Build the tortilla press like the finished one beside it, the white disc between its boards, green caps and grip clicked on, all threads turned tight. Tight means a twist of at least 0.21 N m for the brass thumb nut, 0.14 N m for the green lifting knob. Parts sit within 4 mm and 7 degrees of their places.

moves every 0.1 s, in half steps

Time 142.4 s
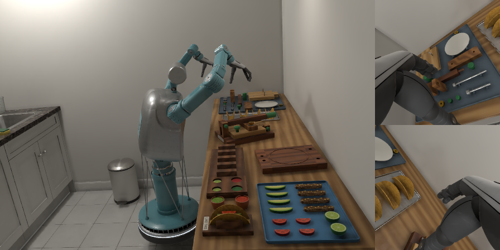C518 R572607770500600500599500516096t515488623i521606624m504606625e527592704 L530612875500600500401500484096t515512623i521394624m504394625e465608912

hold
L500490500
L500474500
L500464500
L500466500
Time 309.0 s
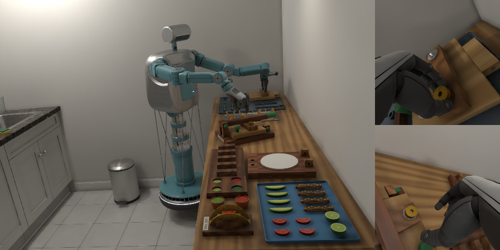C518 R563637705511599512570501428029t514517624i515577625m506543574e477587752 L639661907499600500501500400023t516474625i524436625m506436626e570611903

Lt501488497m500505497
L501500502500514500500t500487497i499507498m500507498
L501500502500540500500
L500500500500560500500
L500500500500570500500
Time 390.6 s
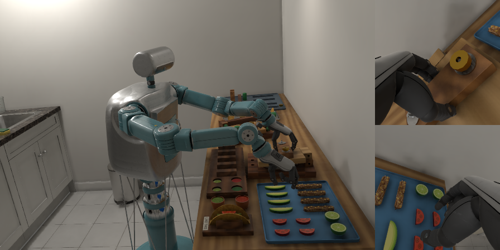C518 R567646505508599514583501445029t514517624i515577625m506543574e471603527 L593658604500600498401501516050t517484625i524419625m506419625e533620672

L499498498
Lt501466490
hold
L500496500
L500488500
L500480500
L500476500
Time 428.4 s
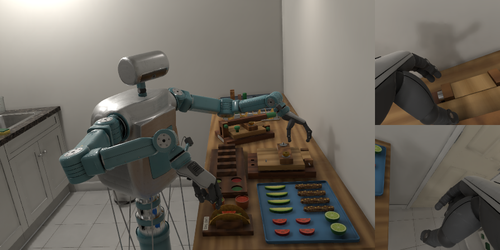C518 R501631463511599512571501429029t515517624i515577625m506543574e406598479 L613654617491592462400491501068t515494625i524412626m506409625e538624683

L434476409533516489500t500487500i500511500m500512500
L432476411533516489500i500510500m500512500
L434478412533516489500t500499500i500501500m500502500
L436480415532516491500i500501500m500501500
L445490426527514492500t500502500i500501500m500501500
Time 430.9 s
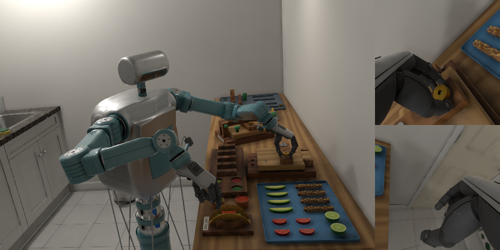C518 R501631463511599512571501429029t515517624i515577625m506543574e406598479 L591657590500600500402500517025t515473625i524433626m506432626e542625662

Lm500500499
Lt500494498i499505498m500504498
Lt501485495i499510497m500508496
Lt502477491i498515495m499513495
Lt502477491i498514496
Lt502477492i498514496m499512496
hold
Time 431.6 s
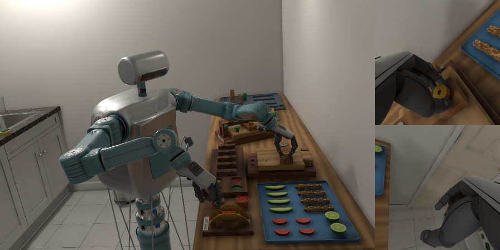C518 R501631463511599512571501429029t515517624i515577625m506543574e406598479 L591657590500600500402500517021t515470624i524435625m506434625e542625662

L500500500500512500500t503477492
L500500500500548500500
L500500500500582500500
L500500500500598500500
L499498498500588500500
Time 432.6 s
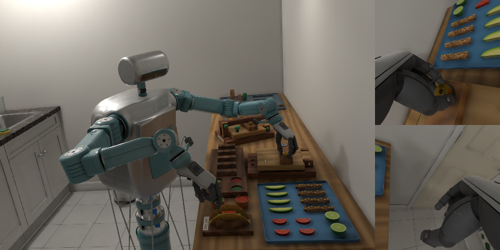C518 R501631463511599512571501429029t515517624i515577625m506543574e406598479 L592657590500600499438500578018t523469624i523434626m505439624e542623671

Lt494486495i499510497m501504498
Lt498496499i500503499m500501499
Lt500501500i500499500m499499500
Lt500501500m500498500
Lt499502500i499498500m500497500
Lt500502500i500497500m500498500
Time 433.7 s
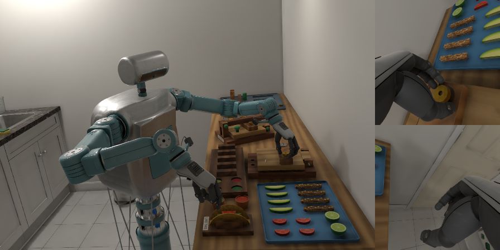C518 R501631463511599512571501429029t515517624i515577625m506543574e406598479 L591657590500600499438500579040t517480624i523425625m506425625e542623671

hold
hold
Lt499500500
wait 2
L500478500
L500452500
L500428500
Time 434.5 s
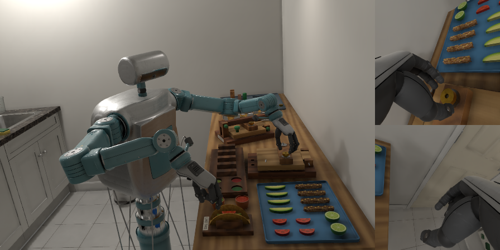C518 R501631463511599512571501429029t515517624i515577625m506543574e406598479 L591650590500600499438500579040t515481624i524426626m506426626e543621671

L500418500
L500428500
L500448500
L499474498
hold
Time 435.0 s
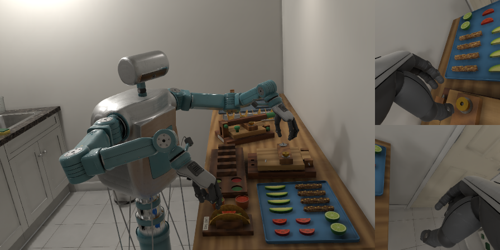C518 R501631463511599512571501429029t515517624i515577625m506543574e406598479 L591636590500600499438500579040t515481624i524426626m506426626e545614668

L500500500
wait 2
B499503500
B497508500
B494513500
B492517500
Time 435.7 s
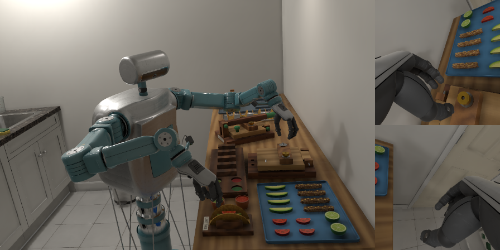C518 R501631468511599512571501429029t515517624i515577625m506543574e406598483 L592636594500600499438500579040t515481624i524426626m506426626e545614672

B490522500
B488528499
B486532499
B484536499
B483541500
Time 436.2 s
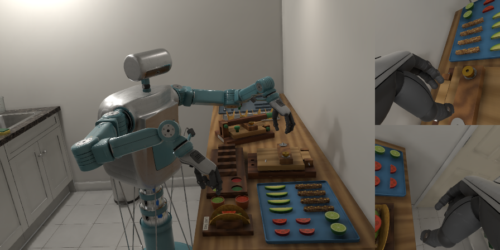C518 R503632486511599512571501429029t515517624i515577625m506543574e408598500 L594636612500600499438500579040t515481624i524426626m506426626e547614689

B481545499
B479548499
B477551499
B476555499
B475557499
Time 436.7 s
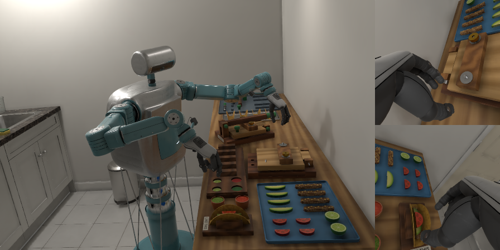C518 R506631517511599512570501429029t515517624i515577625m506543574e411598530 L598636643500600499439500579040t515481624i524426626m506426626e551614718

B474560499
B473562499
B473563499
B472564499
B471566499
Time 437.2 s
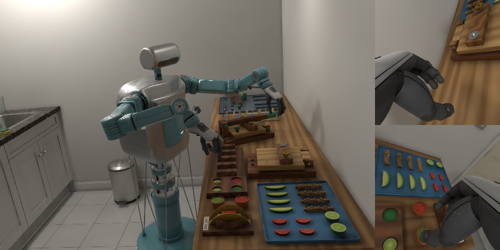C518 R510632554511599512570501429029t515517624i515577625m506543574e415598567 L603636680500600499439500579040t515481624i524426626m506426626e556614755

B471566499
B472566499
B472566499
B472565499
B472563499
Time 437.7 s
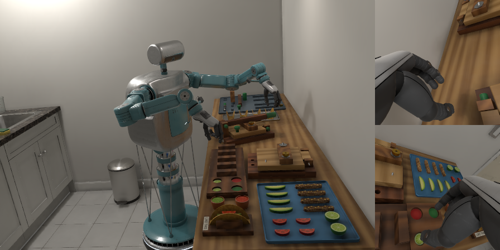C518 R515631594511599512570501428029t515517624i515577625m506543574e420598607 L608636719500600499439500579040t515481624i524426626m506426626e562614795

B472562499
B473561499
B475558499
B476555499
B477552499
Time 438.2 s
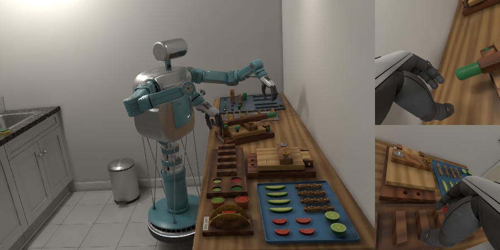C518 R519631629511599512570501428029t515517624i515577625m506543574e424598644 L612636754500600499440500580040t515481624i524426626m506426626e567614830

B479549499
B480546500
B482542500
B484538499
B486533499
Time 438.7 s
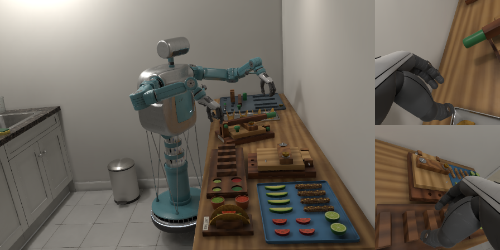C518 R522631655511599512569501428029t515517624i515577625m506543574e428598670 L616636779500600499440500580040t515481624i524426626m506426626e570614857

B487529500
B489524500
B492519499
B494514499
B496509500
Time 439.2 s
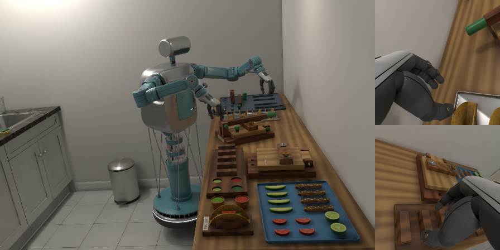C518 R524631667511599512569501428029t515517624i515577625m506543574e429598684 L617636791500600499440500580040t515481624i524426626m506426626e572614870

hold
hold
hold
hold
hold
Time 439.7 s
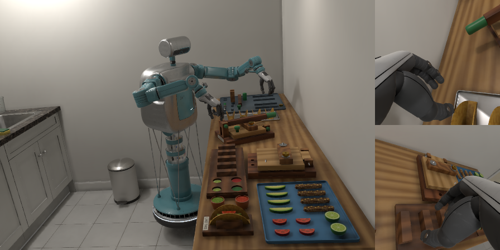C518 R524631667511599512569501428029t515517624i515577625m506543574e429598685 L617636791500600499440500580040t515481624i524426626m506426626e572614871

hold
L500500500
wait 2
L508508522501496502500t500504500i500496500m500496500
L518518548503490503500t500510500i500490500m500490500
L529528573504484505500t500515500i500485500m500485500
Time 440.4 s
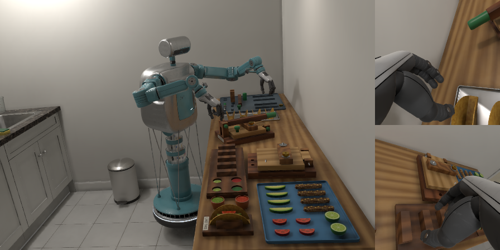C518 R524631667511599512569501428029t515517624i515577625m506543574e429598685 L619638796499600500437499578047t515484624i524422626m506422626e572615874

L535534589504480505500t500518500i500483500m500483500
L538538597504478505500t500519500i500482500m500482500
L537536600505478506500t500518499i500484499m500482500
L539538602505478506500i500489498m500488499
L540538600505478506500
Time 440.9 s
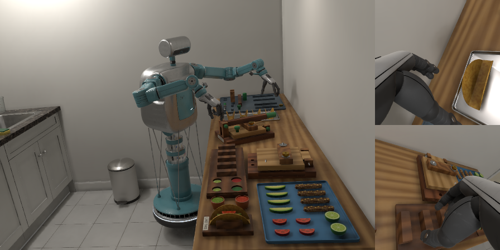C518 R524631667511599512569501428029t515517624i515577625m506543574e429598685 L629647822493600503423493564096t515511624i524395625m506396626e568617888

L540538600505478506500
L539538599505478506500m500499500
L537540600505478506500
L537538600505478503500e491492524
L538538597505478503500
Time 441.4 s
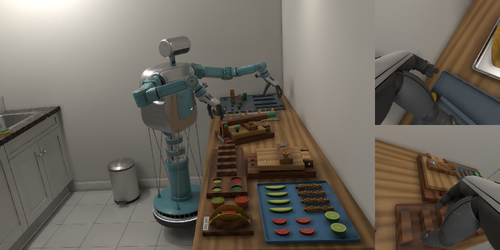C518 R524631667511599512569501428029t515517624i515577625m506543574e429598685 L639658849487599506413486547096t515512623i524397625m506393625e565616896

L534538587504480505500
L522542555503488503500
L510540523503496500500
L502526506
hold
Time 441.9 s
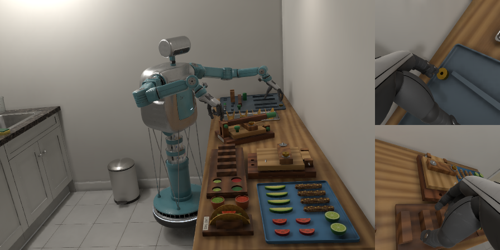C518 R524631667511599512569501428029t515517624i515577625m506543574e429598685 L644667861484598507409483538096t515512623i524397625m506393625e564618896

hold
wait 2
L499500498
L500500497
L500500497
hold
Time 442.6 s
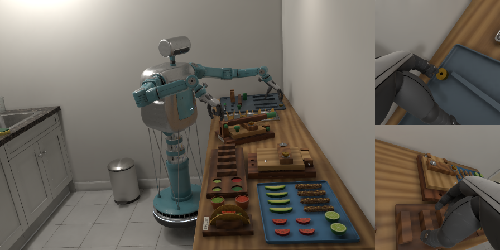C518 R524631667511599512569501428029t515517624i515577625m506543574e429598685 L644667861484599507409483538096t515512623i524397625m506393625e564618896

hold
hold
L502514499
L503528500498498501500
L503532500
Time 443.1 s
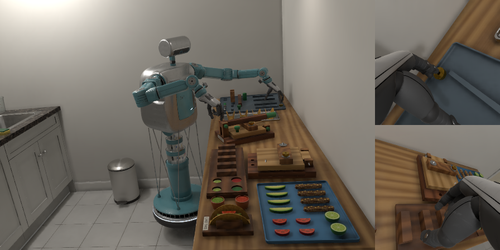C518 R524631667511599512569501428029t515517624i515577625m506543574e429598685 L644671861484598506409482537096t515512623i524397625m506393625e564619895

L500524503
L494512508
L486508515
L485506519
L483506523m500502501
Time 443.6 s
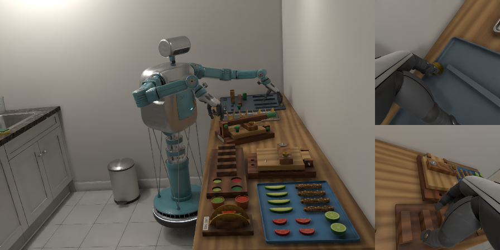C518 R524631667511599512569501428029t515517624i515577625m506543574e429598685 L642673864484599506409483537096t515512623i524396625m506393625e562620898

L483504523m500502501
L485500519i500497499m500501500
L489490515
L492480509
L497472505i500499500m500499500
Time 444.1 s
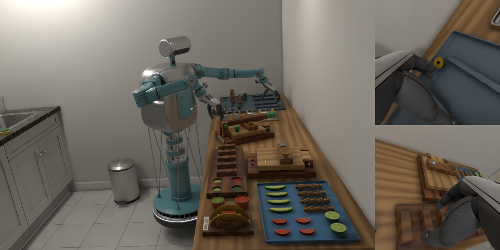C518 R524631667511599512569501428029t515517624i515577625m506543574e429598685 L639671868484598506409483537096t515512623i524393624m506394625e560618904

L498470501
L500478500
hold
hold
hold
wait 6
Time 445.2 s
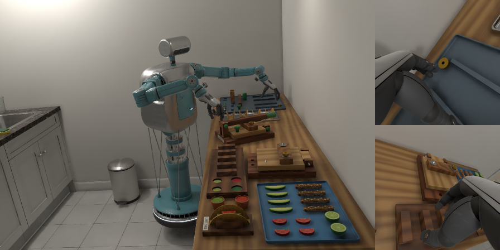C518 R524631667511599512569501428029t515517624i515577625m506543574e429598685 L639667868484598506409483537096t515512623i524394624m506393625e560617904

L489492481
L476482460
L464474441
L458470431
L463474439
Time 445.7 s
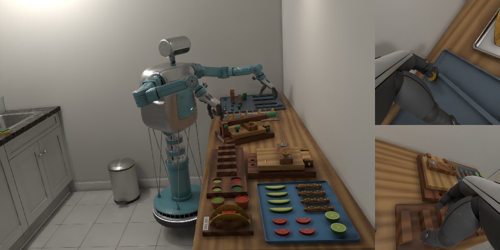C518 R524631667511599512569501428029t515517624i515577625m506543574e429598685 L631661855484599506409483537096t515512623i524394624m506393625e559616905

L473482457
L486490478
hold
hold
hold
B499502498
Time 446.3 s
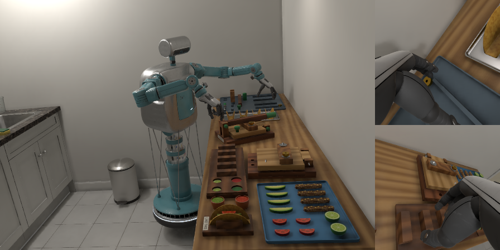C518 R524631667511599512569501428029t515517624i515577625m506543574e429598685 L628660851484598506409483537096t515512623i524394624m506393625e560616904

B494508492
B488518483
B482528473
B476537464
B472544457
